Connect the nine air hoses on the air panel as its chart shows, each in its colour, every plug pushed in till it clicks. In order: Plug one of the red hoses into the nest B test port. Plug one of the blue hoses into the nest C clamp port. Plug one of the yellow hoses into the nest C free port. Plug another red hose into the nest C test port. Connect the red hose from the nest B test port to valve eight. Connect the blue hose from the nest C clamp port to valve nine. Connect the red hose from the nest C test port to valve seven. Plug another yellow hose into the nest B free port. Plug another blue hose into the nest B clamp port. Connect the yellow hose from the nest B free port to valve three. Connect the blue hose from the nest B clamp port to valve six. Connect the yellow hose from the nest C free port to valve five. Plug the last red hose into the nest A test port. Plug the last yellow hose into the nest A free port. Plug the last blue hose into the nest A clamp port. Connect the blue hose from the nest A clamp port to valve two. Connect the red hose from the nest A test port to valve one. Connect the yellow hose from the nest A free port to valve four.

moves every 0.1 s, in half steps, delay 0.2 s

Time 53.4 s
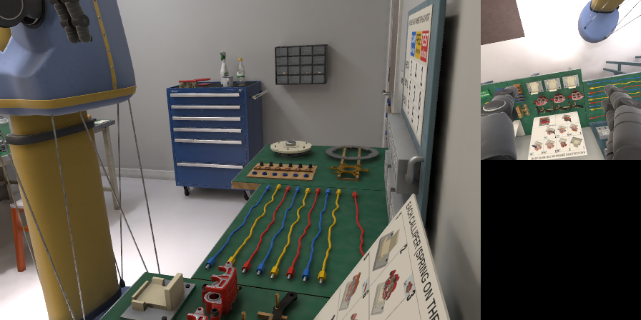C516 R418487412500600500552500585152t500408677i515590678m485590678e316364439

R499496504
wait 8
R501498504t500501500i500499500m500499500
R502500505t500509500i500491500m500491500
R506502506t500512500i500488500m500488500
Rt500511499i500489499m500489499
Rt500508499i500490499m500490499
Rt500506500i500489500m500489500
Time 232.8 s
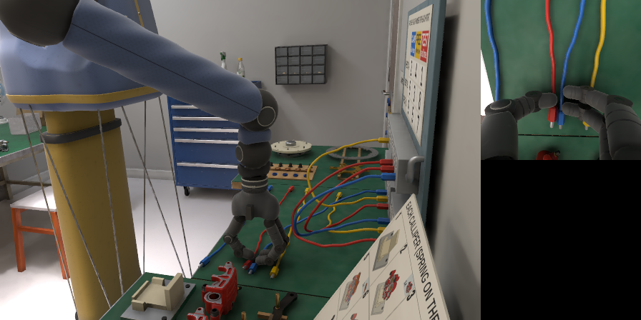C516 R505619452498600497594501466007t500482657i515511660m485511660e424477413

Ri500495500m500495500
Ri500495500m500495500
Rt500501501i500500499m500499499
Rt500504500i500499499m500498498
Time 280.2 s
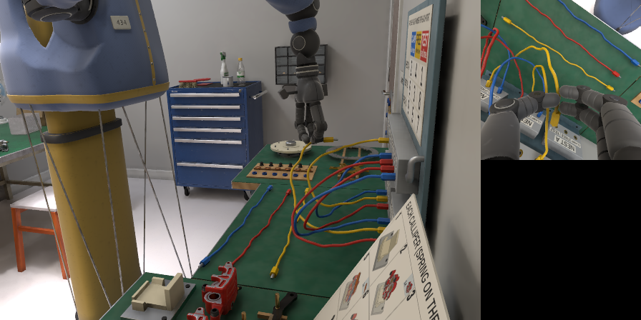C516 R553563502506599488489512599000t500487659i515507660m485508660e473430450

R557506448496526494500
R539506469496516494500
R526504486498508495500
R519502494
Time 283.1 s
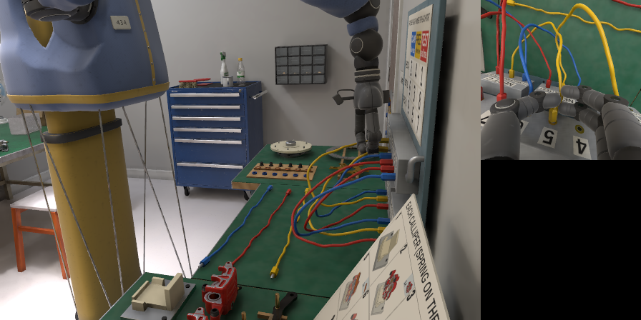C516 R581567484503599486515513598000t500489658i515509661m485506659e484439461

Rm500495498
Rt500504498i500498499
hold
R516492497m500494498
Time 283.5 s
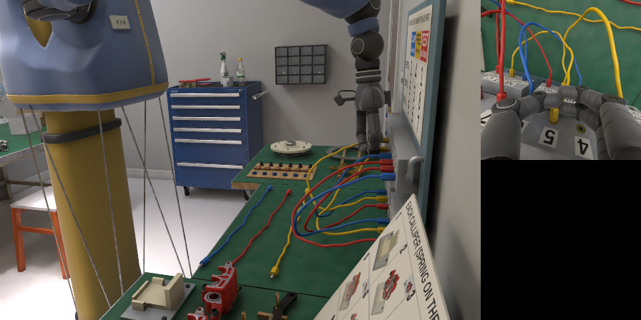C516 R581567483504599486515513598000t500490658i515505659m485508660e484439461

hold
R511492498
R507492498
R502492501
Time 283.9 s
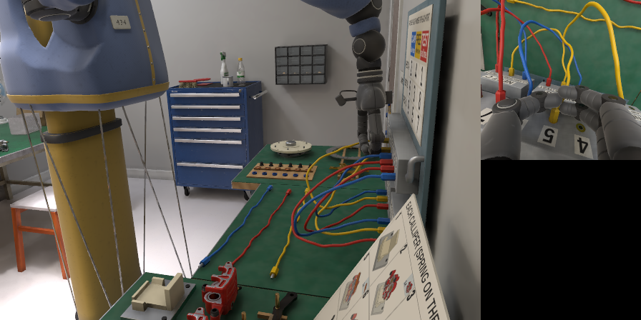C516 R581567483504599486515513598000t500491658i515504659m485508660e485439461

R497492503
R494492504
R494492504
R494494506
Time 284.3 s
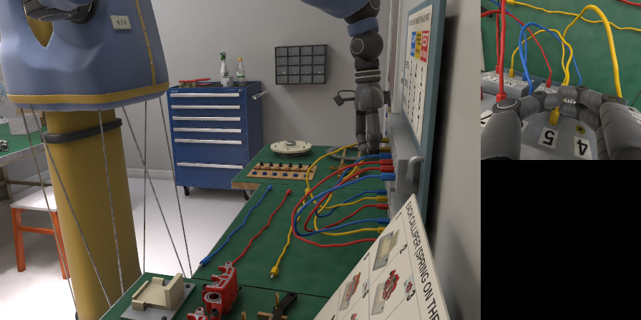C516 R580567484504599486515513598000t500490658i515504659m485508661e483438460

R494494506
R494494506m500494497
R494496504
hold
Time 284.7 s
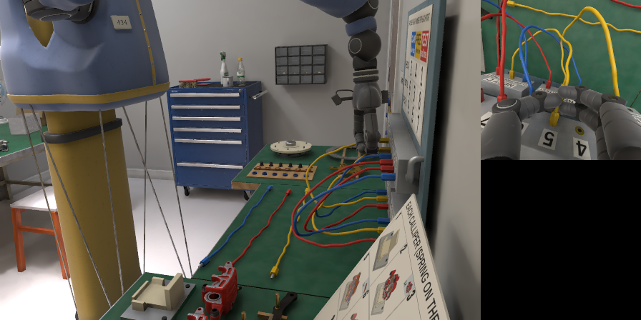C516 R579566484504599486515513598000t500490658i515504659m485507661e483438459

hold
R499494504
R501492504t500498499i500504501m500500498
R501488504t500488500i500515501m500512499
R498482506t500482502i500520501m500519499
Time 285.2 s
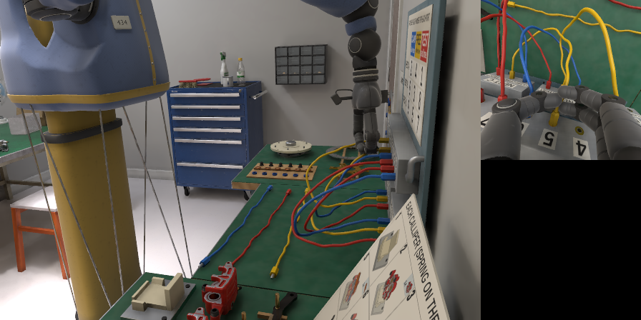C516 R579566484504599486515513598000t500490658i515505659m485508661e483438459

R494474506t500484501i500519501m500518500
R488470509
R479460518500494500500
R463456531501486503500
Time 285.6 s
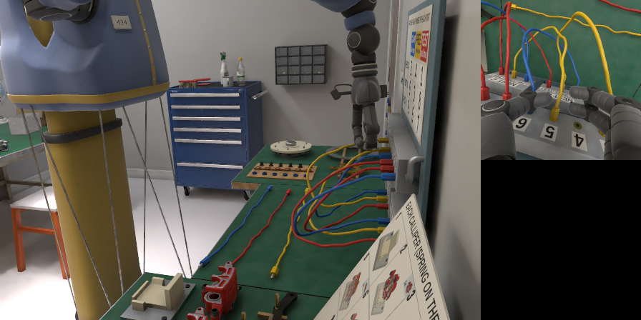C516 R578561485504599486515513598032t500472659i515526660m485527660e481435458

R443472556502468505500e486472491
R426500580504452508500e491482495
R420524592503448510500e497498497
R421534593504450508500e504510501
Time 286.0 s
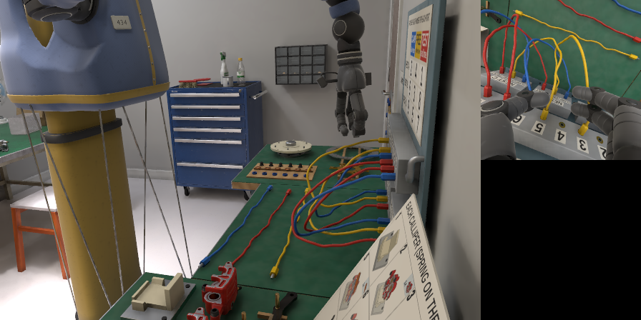C516 R567557496504599488493512599035t500470659i515527660m485528660e478428455

R421540593505452508500e506514502
R422542591505452508500
R423544589504452506500
R425548590504452506500
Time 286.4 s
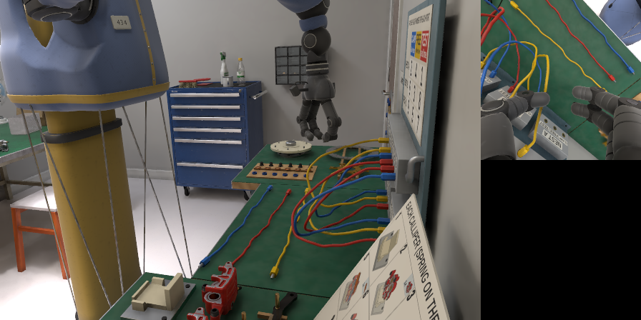C516 R550565514503600491457509590035t500470659i515528660m485528660e478430456

R429556589506450506500e521530518
R441566585507450505500e525536524
R458582574505450504500
R476598561505448504500
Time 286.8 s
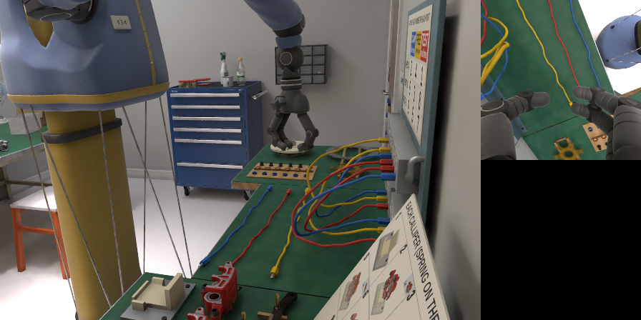C516 R535578533502600495427504568035t500470659i515528660m485528660e483435460

R492604546506450502500
R501600532506458502500e524568528
R503574520504470499500e518548521
R502544511503480499500
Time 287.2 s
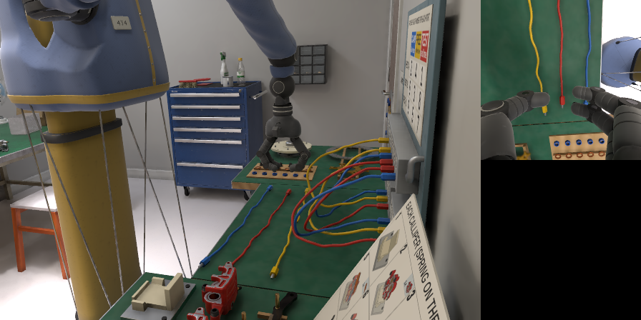C516 R532600543500600499408500538035t500470659i515528660m485528660e490450468

R502516505
R497510503
R499498502501500498500
hold
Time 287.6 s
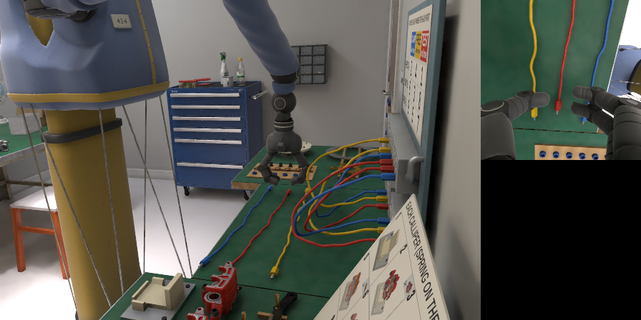C516 R533606544500600500405500530035t500470659i515528660m485528660e492454470

hold
R501504503500502500500t500506500i500492500m500491500
R501514504500504500500i500490500m500489500
R502524507503506499500t500505500i500495500m500495500
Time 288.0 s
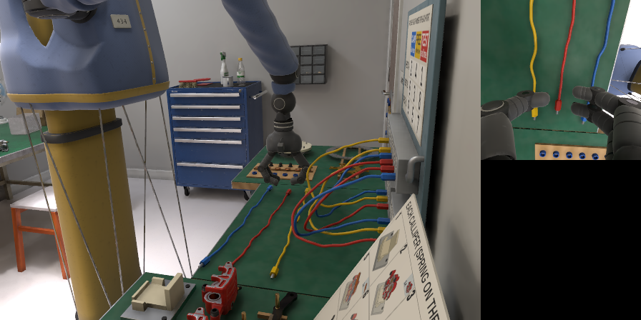C516 R533607544500600500405500530032t500472659i515526660m485526660e491454470

R502532507503506499500t500503500i500496500m500496500
R502536505503506499500
R502534505503506499500t500503500e493548491
R501530504t500501500e487558484
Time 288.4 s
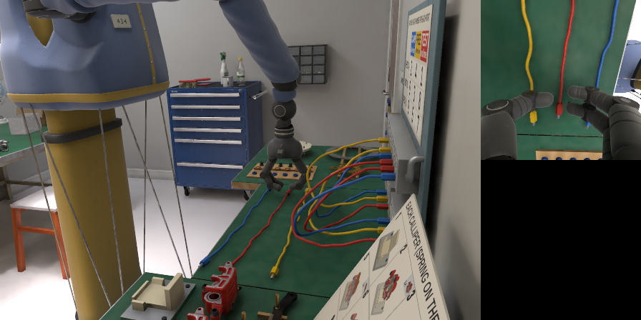C516 R534614545500600502406500534019t500477659i515519660m485519660e491460470

R499528504501502498500t500503498i500497499m500497499e488552487
R501518503t500503500i500499500m500499500e492530493
R499512504t500503499i500498499m500498499
Rt500501500i500501500m500501500
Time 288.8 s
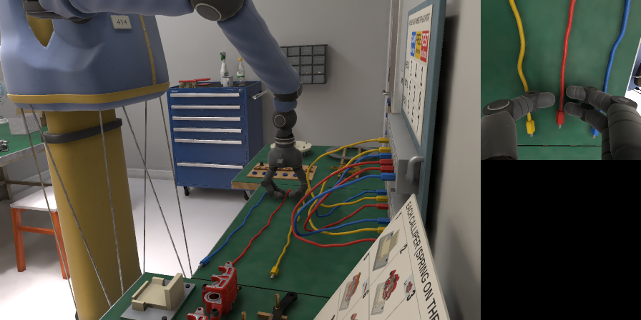C516 R534620545501600503407500536014t500480658i515517660m485516660e489470468

Ri500501501
Rt500500501
hold
Rt500503500i500498501m500496500
R499502504t500505500i500496501m500495500
R499504504m500495500
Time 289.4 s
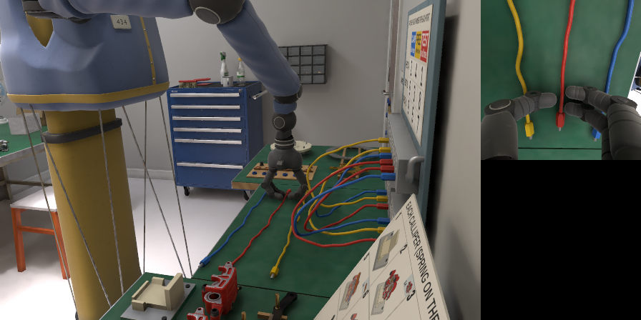C516 R534620545501600503407500536013t500482658i515517659m485517660e489470468

Rt500504500i500496501m500495500
Rt500503501i500496501m500495500
Rt500503501i500496501m500495500
Rt500504500i500496501m500495500
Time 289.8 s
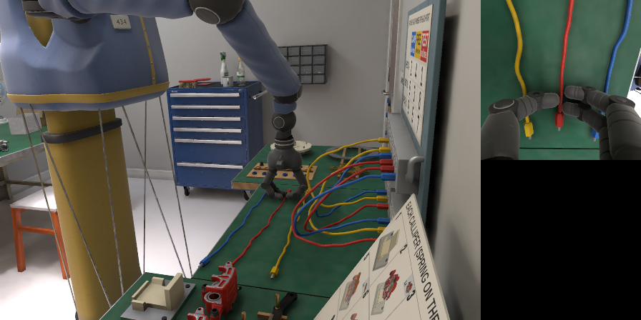C516 R534620546501600503407500536004t500487658i515514659m485511660e489470468

Rt500504500i500495500m500494499
Rt500499500i500495500m500494499
Ri500495500m500498499
Ri500494500
